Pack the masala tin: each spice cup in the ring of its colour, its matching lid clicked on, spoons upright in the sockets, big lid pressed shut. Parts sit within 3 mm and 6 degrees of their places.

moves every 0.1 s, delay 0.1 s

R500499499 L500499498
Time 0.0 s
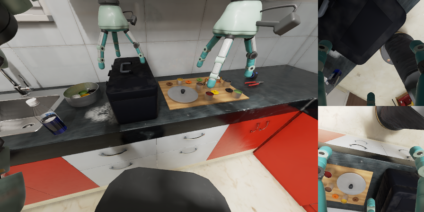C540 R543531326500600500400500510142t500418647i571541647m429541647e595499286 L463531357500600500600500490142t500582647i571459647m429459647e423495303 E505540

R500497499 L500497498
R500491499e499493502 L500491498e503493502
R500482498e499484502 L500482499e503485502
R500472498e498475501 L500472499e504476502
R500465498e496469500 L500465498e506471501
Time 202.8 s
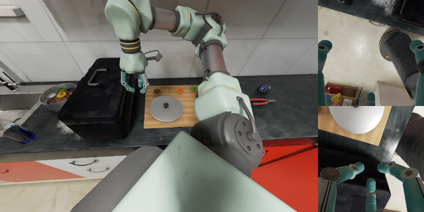C548 R478570338500600500480500402029t500477647i519511646m481511646e542526360 L375528278500600500567500574142t500582647i571459647m429459647e394492214 E452548

hold
hold
R501508506500501500500
R505519515500502500500 L501499498
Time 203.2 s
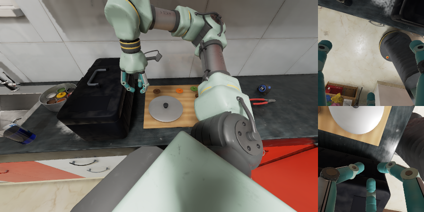C548 R478570338500600500480500402029t500477647i519511646m481511646e543527360 L375528278500600500567500574142t500582647i571459647m429459647e394492214 E452548

R509532527500504500500
R511540537500505500500
R513543545500506500500
R514541551501507500500
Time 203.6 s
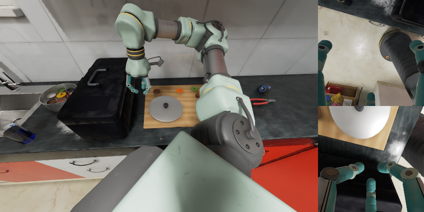C548 R480582348500600499476499403029t500477647i519511646m481511646e548534361 L375528278500600500567500574142t500582647i571459647m429459647e394492214 E452548

R515536556501507500500
R516531559501508500500
R517528562501507500500
R517525563501507500500
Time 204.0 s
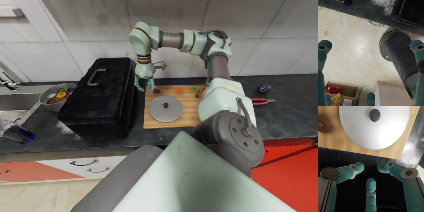C548 R484593367500600499468499405029t500477647i519511646m481511646e555540361 L375528278500600500567500574142t500582647i571459647m429459647e394492214 E452548

R518524563501507500500
R517524563501507500500
R517524563501507500500
R517525562501507500500
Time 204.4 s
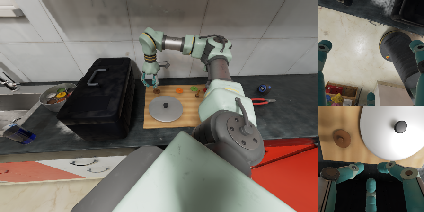C548 R490601387500600499461499408029t500477647i519511646m481511646e556544361 L375528278500600500567500574142t500582647i571459647m429459647e394492214 E452548

R516529558501506500500
R514534550501506500500
R510536535
R506532520
